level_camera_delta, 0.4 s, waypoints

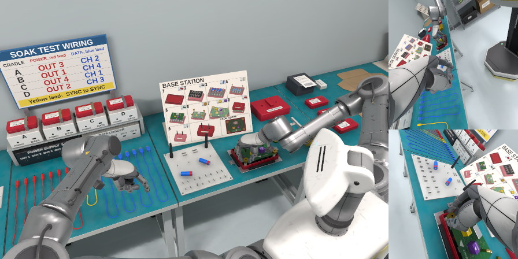R 207 945 920, 2 100 1, -89 1 46, 14, tips 16 35 134, 26 64 136, 7 66 136, -11 45 61. L -224 767 598, -12 99 -8, -80 -14 -59, 0, tips 27 -85 102, 31 -119 131, 6 -44 70, -11 -41 63. Base. Camera 998, -1 65 76, 100 1 0

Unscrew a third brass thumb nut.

R500500501498437502486t501516495i498493498m500491496r500502499 L500500501t500500500i500500500m501500499r500501501 B500500500
